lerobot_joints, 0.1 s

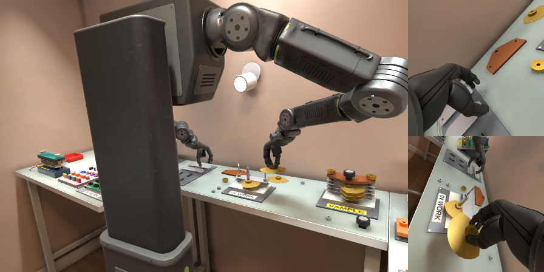R joints 6 64 -45 122 48 -39 -3, 354 -198 125, 0 -1 -100, 62 79 0, 18, tips 12 22 105, 20 53 106, 5 53 105, -8 35 47, -18 35 43. L joints 29 44 -65 96 24 -40 42, 476 150 62, -1 -7 -100, -93 36 -1, 43, tips 12 -11 104, 20 -67 105, 5 -67 106, -8 -34 55, -18 -33 50. Torso joints 882. Base. Camera -497 -403 425, 85 48 -20, 47 -88 -8
{"right_j1.pos": 5.5, "right_j2.pos": 64.1, "right_j3.pos": -44.7, "right_j4.pos": 122.2, "right_j5.pos": 48.1, "right_j6.pos": -39.0, "right_j7.pos": -3.3, "right_grip.pos": 22, "right_thumb_x.pos": 12.3, "right_thumb_y.pos": 22.0, "right_thumb_z.pos": 104.6, "right_index_x.pos": 20.1, "right_index_y.pos": 52.5, "right_index_z.pos": 106.1, "right_middle_x.pos": 4.5, "right_middle_y.pos": 52.6, "right_middle_z.pos": 104.9, "right_ring_x.pos": -8.4, "right_ring_y.pos": 35.4, "right_ring_z.pos": 47.3, "right_little_x.pos": -18.5, "right_little_y.pos": 35.2, "right_little_z.pos": 42.8, "left_j1.pos": 28.6, "left_j2.pos": 43.7, "left_j3.pos": -65.2, "left_j4.pos": 96.3, "left_j5.pos": 23.7, "left_j6.pos": -40.2, "left_j7.pos": 41.8, "left_grip.pos": 54, "left_thumb_x.pos": 12.5, "left_thumb_y.pos": -11.4, "left_thumb_z.pos": 104.3, "left_index_x.pos": 20.2, "left_index_y.pos": -67.2, "left_index_z.pos": 105.3, "left_middle_x.pos": 4.9, "left_middle_y.pos": -67.1, "left_middle_z.pos": 105.5, "left_ring_x.pos": -8.3, "left_ring_y.pos": -33.6, "left_ring_z.pos": 55.1, "left_little_x.pos": -18.0, "left_little_y.pos": -33.0, "left_little_z.pos": 49.6, "t1.pos": 882.4, "forward.pos": 0.0, "left.pos": 0.0, "turn_left.pos": 0.0}

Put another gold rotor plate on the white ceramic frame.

{"right_j1.pos": 19.9, "right_j2.pos": 59.8, "right_j3.pos": -53.6, "right_j4.pos": 116.3, "right_j5.pos": 71.6, "right_j6.pos": -46.5, "right_j7.pos": -36.1, "right_grip.pos": 4, "right_thumb_x.pos": 14.2, "right_thumb_y.pos": 35.9, "right_thumb_z.pos": 101.1, "right_index_x.pos": 18.3, "right_index_y.pos": 42.2, "right_index_z.pos": 102.8, "right_middle_x.pos": 4.6, "right_middle_y.pos": 48.1, "right_middle_z.pos": 103.0, "right_ring_x.pos": -8.5, "right_ring_y.pos": 35.6, "right_ring_z.pos": 47.1, "right_little_x.pos": -17.9, "right_little_y.pos": 34.5, "right_little_z.pos": 43.4, "left_j1.pos": 25.7, "left_j2.pos": 44.3, "left_j3.pos": -60.6, "left_j4.pos": 89.6, "left_j5.pos": 21.7, "left_j6.pos": -38.3, "left_j7.pos": 48.4, "left_grip.pos": 54, "left_thumb_x.pos": 12.6, "left_thumb_y.pos": -11.3, "left_thumb_z.pos": 104.3, "left_index_x.pos": 20.2, "left_index_y.pos": -67.0, "left_index_z.pos": 105.3, "left_middle_x.pos": 4.9, "left_middle_y.pos": -67.2, "left_middle_z.pos": 105.5, "left_ring_x.pos": -8.3, "left_ring_y.pos": -33.6, "left_ring_z.pos": 55.3, "left_little_x.pos": -17.5, "left_little_y.pos": -33.1, "left_little_z.pos": 49.0, "t1.pos": 881.7, "forward.pos": 0.0, "left.pos": 0.0, "turn_left.pos": 0.0}
